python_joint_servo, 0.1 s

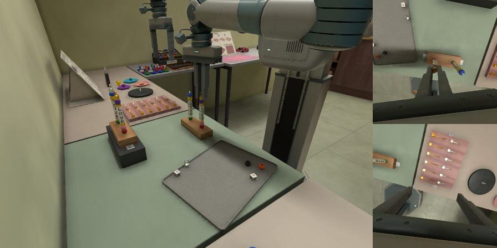R joints -19 126 14 121 116 -67 36, 458 -422 255, 0 0 -100, 0 -100 0, 128. L joints 89 8 -85 99 -91 95 -80, 530 -72 164, 0 0 -100, 17 -99 0, 14. Torso joints 685. Base. Camera 970 408 400, -53 -70 -47, -78 62 -4
right.servo_j([-0.326, 2.192, 0.249, 2.115, 2.029, -1.170, 0.633])
right.gripper.move(0.128)
left.servo_j([1.548, 0.136, -1.479, 1.726, -1.582, 1.663, -1.388])
left.gripper.move(0.014)
torso.move(0.685)
base.move(0.000, 0.000, 0.000)

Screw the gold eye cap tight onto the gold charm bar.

right.servo_j([-0.327, 2.192, 0.249, 2.114, 2.029, -1.169, 0.632])
left.servo_j([1.550, 0.134, -1.482, 1.722, -1.581, 1.660, -1.956])
left.gripper.move(0.008)
